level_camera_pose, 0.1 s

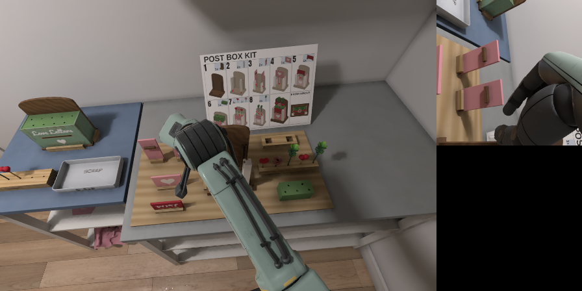R -102 501 358, 22 89 40, -81 -6 58, 7, tips 19 37 148, 21 74 149, 8 52 89, -13 48 79. Base. Camera 1506, -4 82 58, 100 5 0
R475625340522589540419494558007t500500500i500500500m500500500r500500500 B500500500

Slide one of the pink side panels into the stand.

R472626342528589536429494570010t500498500i500502500
